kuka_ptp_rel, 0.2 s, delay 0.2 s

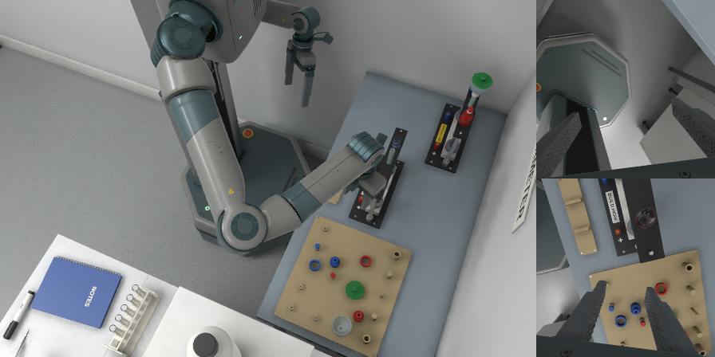R joints 63 47 -79 113 70 -88 -4, 531 -240 984, 1 1 -100, 93 -37 0, 54. L joints -34 5 -8 138 -158 98 -121, 200 116 837, 3 -39 -92, 71 -64 29, 128. Torso joints 884. Base. Camera 635 -850 2309, -24 38 -89, 91 41 -6

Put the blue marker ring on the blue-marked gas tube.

R: PTP_REL {A1 -2.81, A2 3.71, A3 -1.23, A4 -1.72, A5 -1.42, A6 4.97, A7 0.80}
